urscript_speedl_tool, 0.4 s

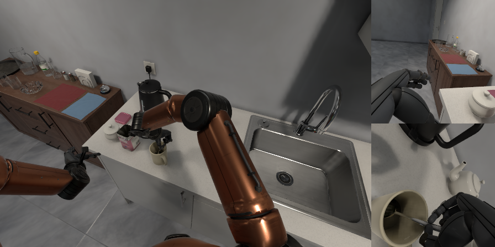R -93 674 500, 15 95 -26, 44 17 88, 1, tips 15 27 90, 16 43 92, 6 37 57, -9 35 51. L -402 609 427, 18 56 80, 98 0 -22, 81, tips 13 18 99, 17 -97 100, 3 -97 102, -11 -97 98. Camera 778, 0 72 69, 100 0 0

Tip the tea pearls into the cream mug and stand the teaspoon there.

speedl(in_tool([0.000, 0.000, 0.000, 0.00, 0.00, 0.00]), a=5) # right
rq_move(253) # right
set_thumb([0.000, 0.000, 0.000]) # right
set_index([0.000, 0.000, 0.000]) # right
set_middle([0.000, 0.000, 0.000]) # right
set_ring([0.000, 0.000, 0.000]) # right
speedl(in_tool([0.000, 0.000, 0.000, 0.00, 0.00, 0.00]), a=5) # left
rq_move(0) # left
set_thumb([0.000, 0.000, 0.000]) # left
set_index([0.000, 0.000, 0.000]) # left
set_middle([0.000, 0.000, 0.000]) # left
set_ring([0.000, 0.000, 0.000]) # left
